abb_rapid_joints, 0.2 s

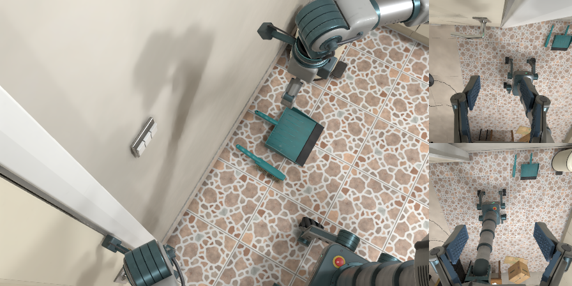R joints 124 29 -99 80 -62 103 -128, 501 -145 1394, 0 0 -100, 0 -100 0, 96. L joints 108 46 -98 79 -80 95 -147, 566 312 1262, 5 0 -100, 0 -100 0, 63. Torso joints 532. Camera 431 302 2285, 16 -26 -95, -86 -51 -1
T_ROB_R: MoveAbsJ [123.6,28.9,-98.6,80.1,-62.5,102.6,-127.9], vmax, fine, tool0;
T_ROB_R: g_MoveTo 96.0;
T_ROB_L: MoveAbsJ [108.4,45.7,-98.5,78.9,-79.9,94.5,-147.1], vmax, fine, tool0;
T_ROB_L: g_MoveTo 62.5;
Set_torso [532.1];

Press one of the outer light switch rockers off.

T_ROB_L: MoveAbsJ [108.0,46.0,-97.8,85.0,-84.9,87.6,-141.4], vmax, fine, tool0;
T_ROB_L: g_MoveTo 22.7;
